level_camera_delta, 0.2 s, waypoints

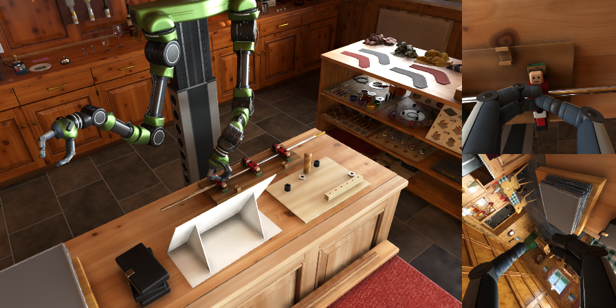R -647 682 984, -20 42 -89, 60 77 22, 41, tips 0 -30 145, 12 29 147, -12 29 147. L -107 1035 1251, 0 100 -1, -91 -1 -42, 0, tips 0 3 126, 12 -5 128, -12 -5 130. Base. Camera 1967, -3 58 81, 100 6 0

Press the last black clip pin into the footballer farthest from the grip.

R500500499500500500499t500500501i500500501m500500501 L501514502501500500500t500502502i500500501m500501500 B500500500
